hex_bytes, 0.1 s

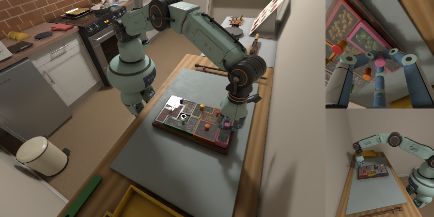R 207 515 357, 0 100 -1, -21 -1 -98, 11, tips 0 -12 146, 11 6 146, -13 8 146. Base. Camera 609, -7 74 67, 100 10 0

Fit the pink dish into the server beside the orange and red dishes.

80180181C800800800FFB800800800800800800800800800800800800
